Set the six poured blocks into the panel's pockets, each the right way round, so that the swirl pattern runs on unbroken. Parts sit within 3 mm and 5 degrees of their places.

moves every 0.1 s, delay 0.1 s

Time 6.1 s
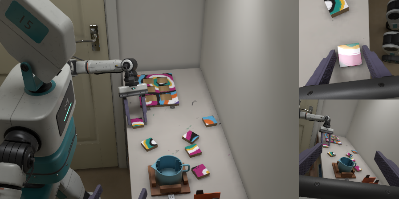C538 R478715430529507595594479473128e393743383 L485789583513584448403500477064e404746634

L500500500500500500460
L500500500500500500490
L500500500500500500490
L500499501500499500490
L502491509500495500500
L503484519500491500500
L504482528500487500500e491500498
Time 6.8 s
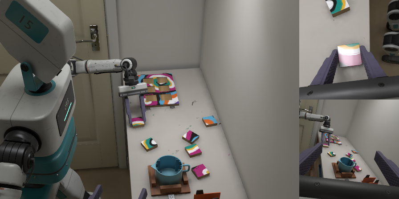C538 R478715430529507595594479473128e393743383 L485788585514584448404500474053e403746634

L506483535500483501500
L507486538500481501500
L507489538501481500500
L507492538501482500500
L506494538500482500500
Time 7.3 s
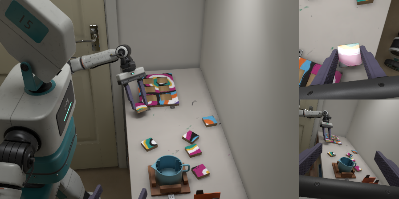C538 R478715430529507595594479473128e393743383 L489779603529584455416500445053e397746633

L506495538500481500500
L506496538501481500500
L507497538501482500500
L507498538500482500500
L507499538500481500500
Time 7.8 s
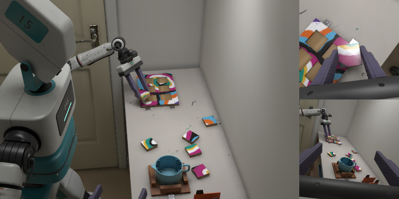C538 R478715430529507595594479473128e393743383 L492777624543584467440500420053e395747632

L506500538501481500500
L506501538501481500500
L506502538500482500500
L506503538500482500500
L506504539501481500500
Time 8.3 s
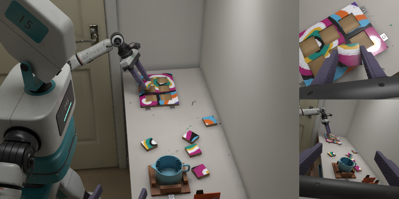C538 R478715430529507595594479473128e393743383 L496777645551584484471499404053e395746633

L506507539501481500500
L506509537501482500500e508502500
L505510530501485500500
L503509522500489500500
L501506511
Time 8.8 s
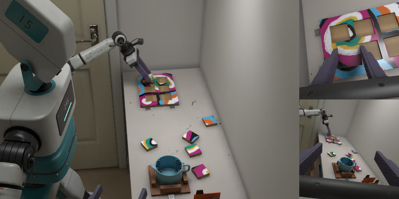C538 R478715430529507595594479473128e393743383 L499781665553585501504499400053e398746633

L500502503
L500500500501500500500
hold
hold
L500505500
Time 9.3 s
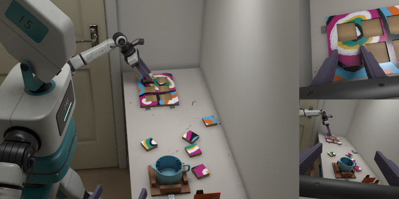C538 R478715430529507595594479473128e393743383 L500782668553585504508500400053e399747633

L501509501
L501509501
L500506500
L500505500
L500504500500499500510
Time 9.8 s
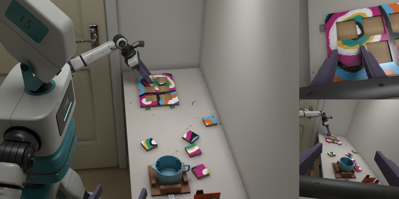C538 R478715430529507595594479473128e393743383 L500786668553585504508500400053e399747632

L500502500500499500509
L500501500500500500500
hold
L500499500
L500490500
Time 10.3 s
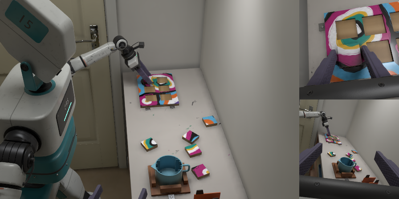C538 R478715430529507595594479473128e393743383 L500787668553585504509500400062e399748632

L502481498500500500514
L511481487500499500500
L522485475500498500500
L531488467500498499500
L534491462500498499500
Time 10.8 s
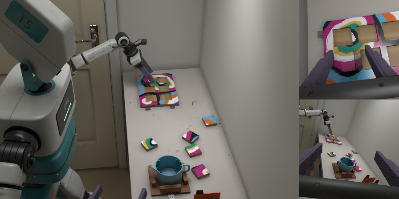C538 R478715430529507595594479473128e393743383 L505779662553585505510500401076e401745634

L535494461500498499500
L536496461500498498500e526496503
L536497460500498498500e530498500
L536497459500498498500e533498498
L536499460500498498500e536501493
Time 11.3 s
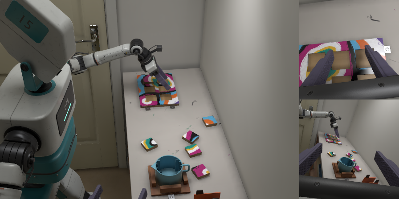C538 R478715430529507595594479473128e393743383 L523776641554584508515500401076e415742636

L536500461499498499500e539508487
L536501460499497499500
L536502460500498498500
L536503460500498498500
L535503460500498499500
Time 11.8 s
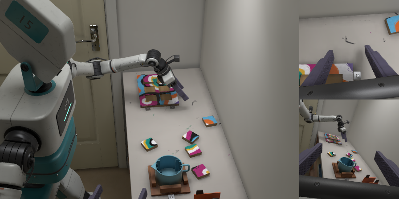C538 R478715430529507595594479473128e393743383 L543776619555582511520500402076e436746628

L536504460500498499500
L535505460500498498500
L535508460500498498500e532493476
L533510462500498498500e530484482
L527510471500498499500e524485485
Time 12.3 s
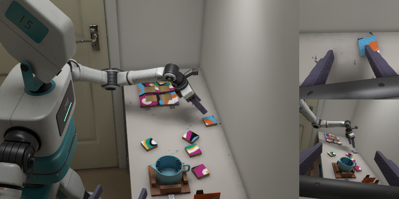C538 R478715430529507595594479473128e393743383 L562779597556582514524500403076e456747612

L518510479500499499500e516490489
L509507490
hold
L500501500
hold
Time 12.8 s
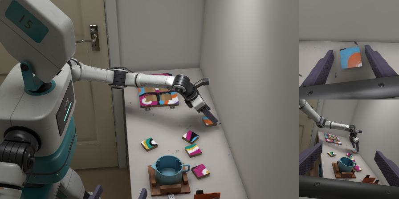C538 R478715430529507595594479473128e393743383 L570783588557581515526500403076e464743606

hold
L499506499
L499511499
L499513499
L500510500500500500488e499499502
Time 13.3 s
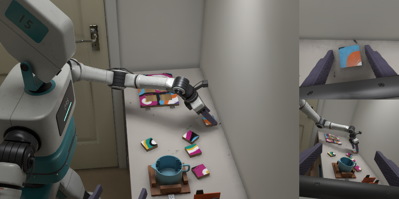C538 R478715430529507595594479473128e393743383 L570786587557581515526500403076e463744606

L500507500e500498503
L501504500
L500502500
hold
L500500500500500500460
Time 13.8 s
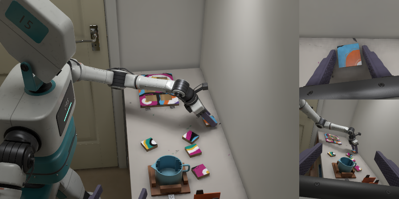C538 R478715430529507595594479473128e393743383 L570789587557581515526500403064e463744607

L500500500500500500460
L500500500500500500490
L500500500500500500490
L499499501500499500490
L494491506500495500500
L489483511500491500500e498492510
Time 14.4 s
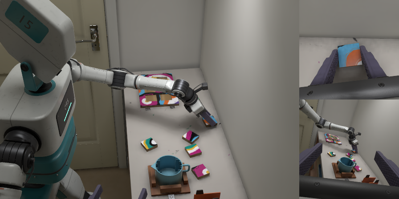C538 R478715430529507595594479473128e393743383 L570789587557581516527500404053e463744607

L483481516500487500500e498488514
L479483520500483500500e498487514
L477486521500482500500e498488513
L477489522500482501500e498491510
L477492521500481501500e498490509
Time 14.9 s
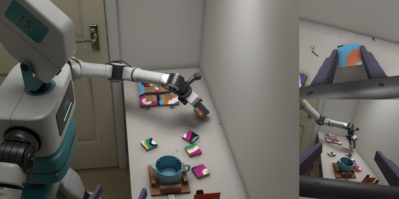C538 R478716430529507595594479473128e393743383 L559780597551580531553500415053e462738614

L477493521500481500500e499487510
L477494521500482500500e498486511
L477496522500482501500e498489509
L477497521500482501500e499489508
L477499521500482500500e498489508
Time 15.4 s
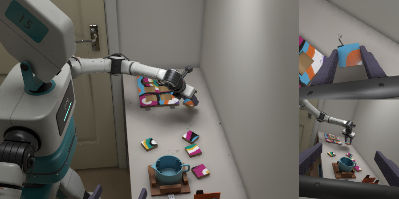C538 R478716430529507595594479473128e393743383 L547777609537581546579500438053e460732619

L477499521500481500500e497489508
L476500521500481501500e498489507
L476501521500482501500e498490507
L477502520500482500500e497490507
L477503521500482500500e497489507
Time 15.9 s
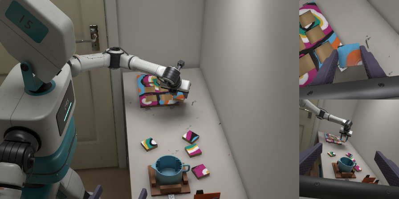C538 R478716430529507595594479473128e393743383 L534777621519581556595500468053e459726624

L477504521500482500500e497489507
L476507520500482500500e496494506
L477509519500482500500
L481510516500485501500
L487509511500490501500
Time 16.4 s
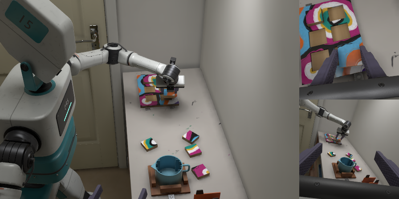C538 R478715430529507595594479473128e393743383 L522780632499581559600500502053e457723627

L493505506500495500500
L498502502
hold
hold
L500505500
L500510500
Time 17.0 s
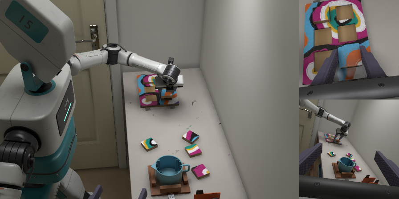C538 R478715430529507595594479473128e393743383 L519782634495581559600500509053e456724628

L500510500
L500506499
L500505499
L500504500500500500510
L500503500500500500509
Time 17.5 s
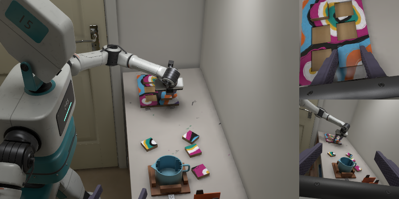C538 R478715430529507595594479473128e393743383 L519786634495581559600500509053e456725627

hold
hold
L500499500
L500491500
L501482498499501500514
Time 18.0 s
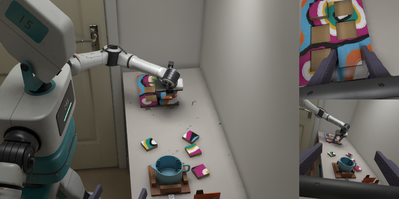C538 R478715430529507595594479473128e393743383 L519787634495581559600500508062e456725627

L506480485496505500500
L511483471494510500500
L515488460492513500500
L517492456491514500500
L517495455490515501500
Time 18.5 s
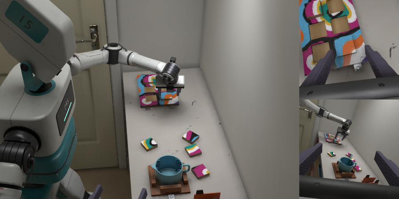C538 R478715430529507595594479473128e393743383 L523778623502585552600500495076e458723626

L517497454490515502500
L516499454491515502500
L516501454491516502500
L516502455491516503500
L516503454491515504500
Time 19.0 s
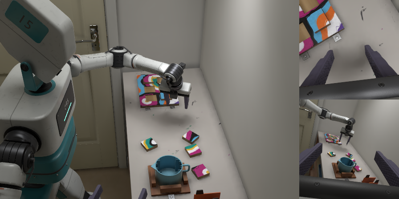C538 R478715430529507595594479473128e393743383 L532777598512593534594500467076e465724619

L517505454491515504500
L516507455491515504500
L516510455491515505500
L515511456492515505500
L512513464494512504500
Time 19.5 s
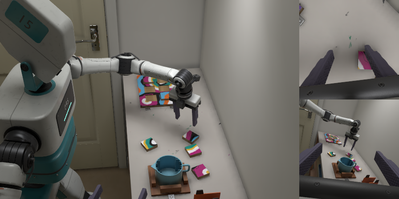C538 R478715430529507595594479473128e393743383 L541780573510598515581500442076e474725606

L508512475496508502500
L504507488498504501500
L502502496
hold
hold
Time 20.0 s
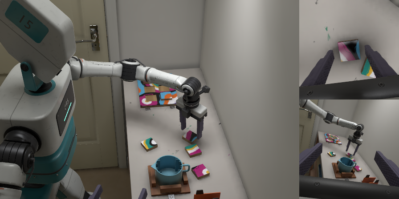C538 R478715430529507595594479473128e393743383 L544785561507599508573500431076e478726597

L500506500
L499511500
L499513499
L500511500500500500488
L500507500
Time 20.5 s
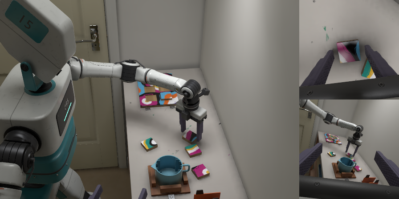C538 R478715430529507595594479473128e393743383 L544788561507599508573500431076e477727597

L500504500
hold
hold
L500500500500500500460
L500500500500500500460
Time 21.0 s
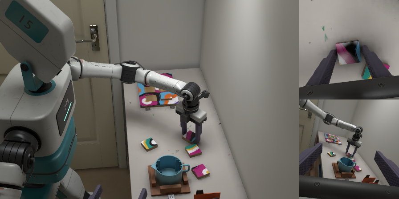C538 R478715430529507595594479473128e393743383 L544791561507599508573500431064e477728597

L500500500500500500490
L500500500500500500490
L500499501500501500490
L497492506500505500500
L493485513500509500500
L490482519499514500500
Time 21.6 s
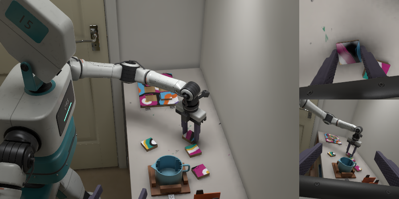C538 R478716430529507595594479473128e393743383 L544789562507599508570500429053e476727598

L488483523499517500500
L487485525500519500500
L487488525500519501500
L487490525500519501500
L487492525500518500500
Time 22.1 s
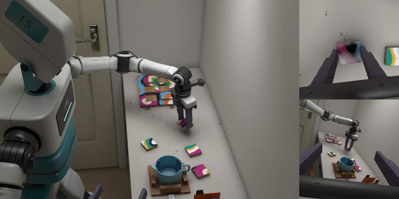C538 R478715430529507595594479473128e393743383 L538781574510599504545500411053e470724613

L487493525500518500500
L487494525500519501500
L487495525500519501500
L487496524500518500500
L487496525500518500500
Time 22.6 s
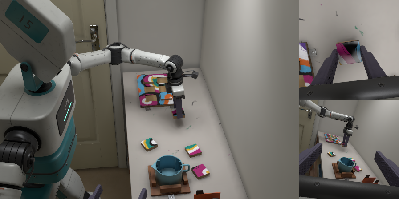C538 R478715430529507595594479473128e393743383 L531777588510599501511500401053e460721625

L487496525500519500500
L487497525500519501500
L487498524500519501500
L487499524500518500500
L487499525500518500500
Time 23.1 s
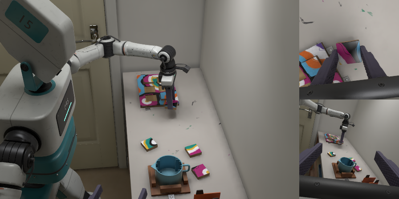C538 R478715430529507595594479473128e393743383 L524775601510599497476500403053e449717634

L487499525500519500500
L487499525500519500500
L487500525500519500500
L487501525500519500500
L487502525500519500500
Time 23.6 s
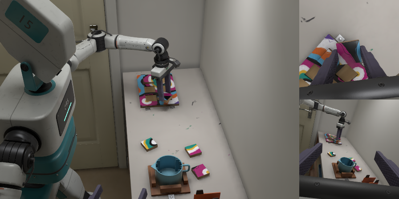C538 R478715430529507595594479473128e393743383 L517775615509599494443500418053e439713640

L487502525500519500500
L486502525501519500500
L486503525501518500500
L487504525500518501500
L487505525500519501500
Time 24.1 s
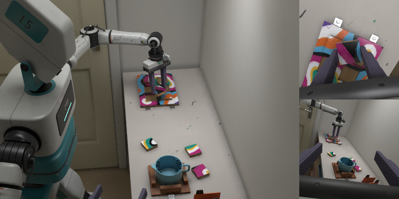C538 R478715430529507595594479473128e393743383 L510776629507599492418501442053e431710644

L487506525500519500500
L486506525500519500500
L486508525500519500500
L488511524500518500500
L490511519500515500500
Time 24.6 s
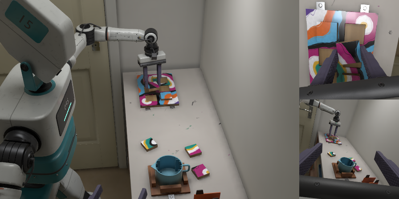C538 R478715430529507595594479473128e393743383 L503779642503599490403500474053e426708645

L492510513501511500500
L496505507501506500500
L499502503
hold
hold
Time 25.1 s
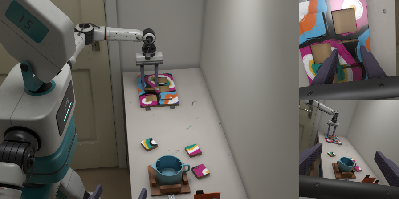C538 R478715430529507595594479473128e393743383 L499784649501599490400500491053e425707645

L500504500
L501509499
L501509499
L500507500
L500505500
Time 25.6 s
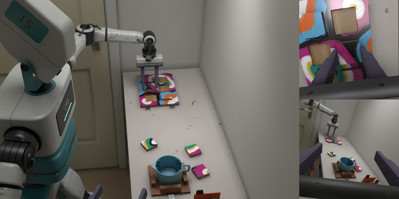C538 R478715430529507595594479473128e393743383 L500787649501599490400500491053e425708645

L500504500500500500510
L500502500500500500509
L500501500
hold
L500499500
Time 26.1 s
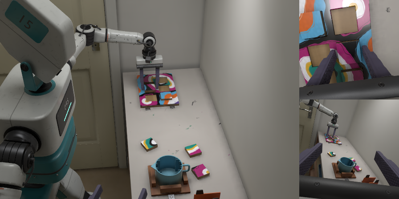C538 R478715430529507595594479473128e393743383 L500788649501599490400500491063e426709645

L500490500
L500482497500501500514
L500481482500506500500
L500483466500511500500
L500487454500515500500
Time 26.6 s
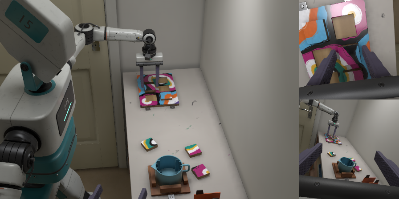C538 R478715430529507595594479473128e393743383 L500781643500599490400500497062e425707645

L499491447499517500500
L500495444499518500500
L500496445500518500500
L500498444500518500500e520509494
L499499444499518501500e522508493
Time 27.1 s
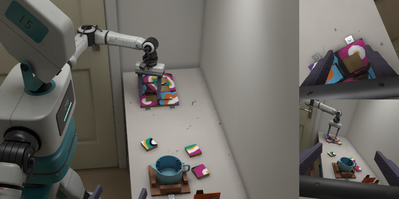C538 R478715430529507595594479473128e393743383 L499777615498600491404500529076e428709645

L500500444499518501500e526512490
L500501445499518500500
L499503445499518500500
L499503445500518500500
L500504445500518500500
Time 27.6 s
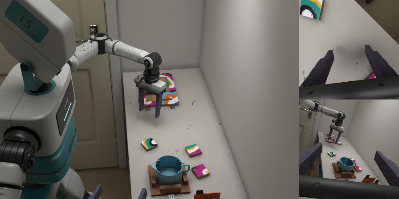C538 R478715430529507595594479473128e393743383 L498778585494599492420500560076e442716638

L500506445499517500500
L500509445499517500500
L500511448500517500500
L500511458500514500500
L500510471499510500500
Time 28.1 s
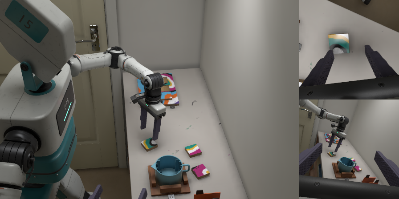C538 R478716430529507595594479473128e393743383 L498782555491599495443500582076e461725623

L500506486
hold
L500500500500500500500
L500500500
hold
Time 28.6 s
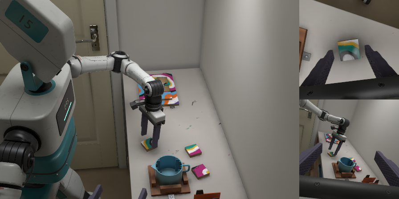C538 R478715430529507595594479473128e393743383 L498785550491599495449500586076e465727617

L500501500
L499506500
L499511500
L500512500
L500510500500500500488
L500507500
